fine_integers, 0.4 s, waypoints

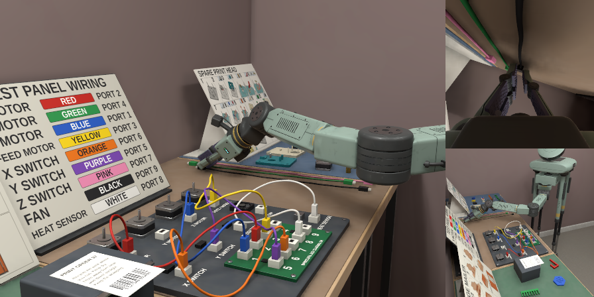R 811 -475 874, 49 -67 -56, 62 72 -32, 10. Base. Camera 1065 800 1199, -23 -95 -22, -97 23 0
81099,-47497,87437,6083,21813,-7417,996,0,0,0

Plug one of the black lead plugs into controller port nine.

81958,-47286,93124,6407,23233,-6390,40,1,-3,0
